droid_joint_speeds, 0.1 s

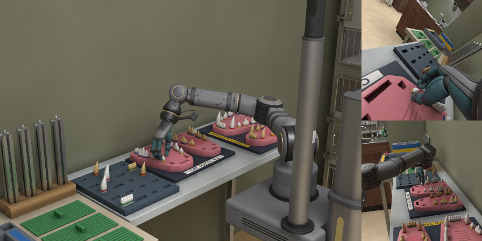R joints 41 89 97 81 -57 78 -58, 505 129 860, -3 0 -100, -12 99 1, 24, tips 12 20 105, 18 57 106, 3 57 106. Torso joints 477. Base. Camera -744 1271 1605, 67 -66 -34, -70 -71 0

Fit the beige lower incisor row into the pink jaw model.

[0.13, -0.24, -0.01, 0.28, -0.05, -0.44, 0.80, 0.52, 0.000, 0.000, 0.000, 0.000, 0.000, 0.000, 0.000, 0.000, 0.000, 0.000, 0.000, 0.000, 0.00]
